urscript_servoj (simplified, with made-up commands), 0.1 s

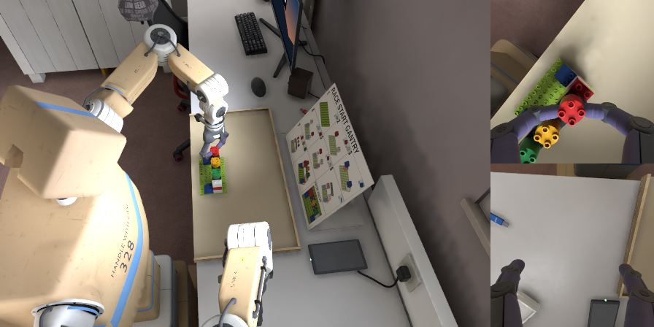R joints 105 12 -99 94 -83 12 82, 390 -123 153, 0 0 -100, 0 100 0, 126, tips 0 -74 146, 0 74 147. L joints 116 58 -129 115 -72 4 6, 320 406 89, -5 5 -100, 73 69 -1, 26, tips 0 20 129, 0 -22 130. Torso joints 443. Base. Camera 333 -420 1110, 7 59 -80, 99 -12 -1
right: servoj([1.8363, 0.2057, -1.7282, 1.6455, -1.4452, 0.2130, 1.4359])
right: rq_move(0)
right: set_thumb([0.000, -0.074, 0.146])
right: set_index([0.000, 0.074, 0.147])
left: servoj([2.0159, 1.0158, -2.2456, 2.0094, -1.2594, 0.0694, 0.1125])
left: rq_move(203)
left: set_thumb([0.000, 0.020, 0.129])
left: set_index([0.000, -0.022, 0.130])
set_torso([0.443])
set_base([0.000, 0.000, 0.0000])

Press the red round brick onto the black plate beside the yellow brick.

right: servoj([1.8364, 0.2046, -1.7285, 1.6438, -1.4453, 0.2135, 1.4352])
left: servoj([1.9863, 1.0153, -2.2500, 2.0010, -1.2375, 0.0467, 0.1063])
left: rq_move(233)
left: set_thumb([0.000, 0.005, 0.121])
left: set_index([0.000, 0.003, 0.116])
